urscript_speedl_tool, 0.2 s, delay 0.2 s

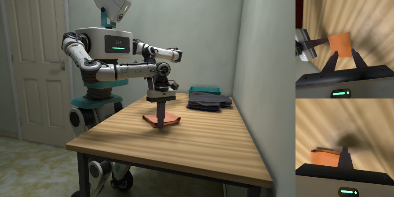R 65 322 869, 0 100 0, -88 0 -47, 0. L 44 225 1043, 16 91 -37, -36 41 84, 56. Base. Camera 1120, 0 22 98, 100 -2 0

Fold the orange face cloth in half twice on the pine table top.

speedl(in_tool([0.001, 0.001, -0.037, 0.00, 0.00, 0.00]), a=5) # right
rq_move(255) # right
speedl(in_tool([0.000, 0.000, 0.000, 0.00, 0.00, 0.00]), a=5) # left
rq_move(143) # left
set_base([0.000, 0.000, 0.00])
